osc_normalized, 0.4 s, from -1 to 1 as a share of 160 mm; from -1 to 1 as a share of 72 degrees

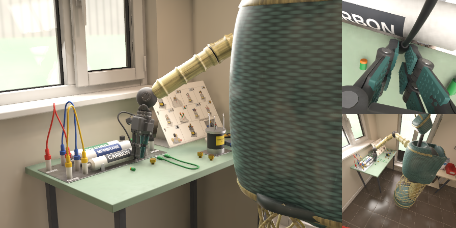R 755 -346 826, 4 27 -96, -31 -91 -27, 13. Base. Camera -200 1024 1316, 49 -85 -19, -87 -50 -2

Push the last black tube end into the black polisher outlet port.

[0.095, -0.108, 0.384, -0.065, -0.045, -0.041, 1.00, 0.000, 0.000, 0.000]
